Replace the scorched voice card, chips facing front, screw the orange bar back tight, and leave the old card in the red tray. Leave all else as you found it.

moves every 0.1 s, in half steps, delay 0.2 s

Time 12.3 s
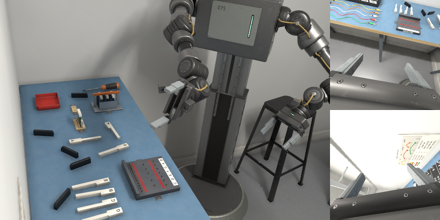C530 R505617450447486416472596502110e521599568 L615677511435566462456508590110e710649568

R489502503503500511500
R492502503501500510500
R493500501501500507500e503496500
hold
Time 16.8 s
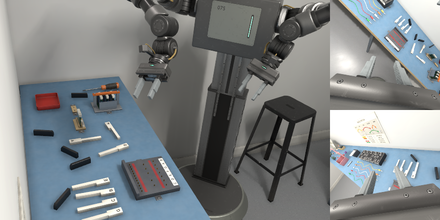C530 R491636501471553420414523546048e471564592 L585641531448576461422476557048e659542534

R517526622557442520500e458468559 L431414547521464504500e438430576
R514524616552442515500e453492555 L429412548520462506500e448434586
R513520603545444511500 L429412548518462504500
R510516589537450508500 L429414548518464504500e463452576
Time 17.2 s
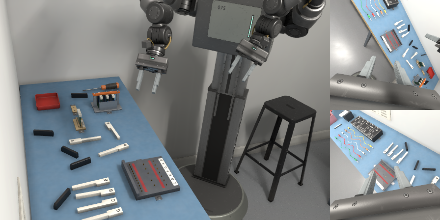C530 R494641522486575436402497518048e464556602 L574626539454580461413468536048e642522551

R510512572528458506500 L432416545517464506500e472466559
R509510551521470501500 L441422540517466506500e475474554
R507504524511484500500 L449432534514470506500
L455442531511476503500
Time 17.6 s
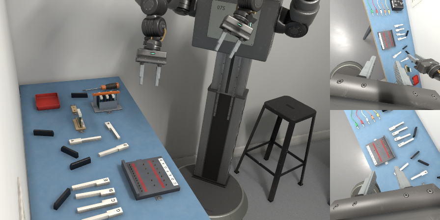C530 R495645540499589455402490482048e458555611 L560609549462583460408462509048e634512566

L462452527508480503500
R500500500 L472464520506486503500e483496517
L484482510503492503500e492500503
Le496502496
